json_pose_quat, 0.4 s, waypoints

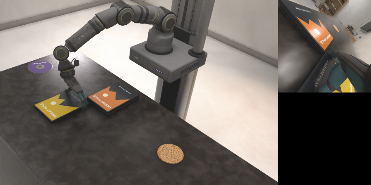R 583 -10 3, 7 -7 -100, 2 100 -7, 81, tips 12 -30 90, 18 107 92, 3 107 93. Camera 1227 895 879, -62 -52 -59, -70 71 10
{"arm": {"position": [0.583, -0.010, 0.003], "rotation": [0.036, 0.008, 0.999, -0.034], "gripper": 0.081, "thumb": [0.012, -0.030, 0.090], "index": [0.018, 0.107, 0.092], "middle": [0.003, 0.107, 0.093]}}

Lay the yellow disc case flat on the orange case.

{"arm": {"position": [0.581, -0.011, 0.002], "rotation": [0.034, 0.009, 0.999, 0.001], "thumb": [0.013, -0.023, 0.095], "index": [0.018, 0.103, 0.094], "middle": [0.003, 0.106, 0.093]}}
